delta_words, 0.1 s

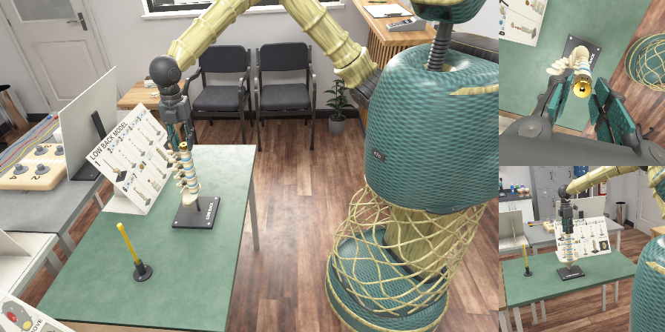R -252 539 863, 1 100 0, 100 -1 -4, 35. Base. Camera 860, -5 60 80, 100 8 0

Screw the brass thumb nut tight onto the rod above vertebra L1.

R right 0 ccw 26 B500500500
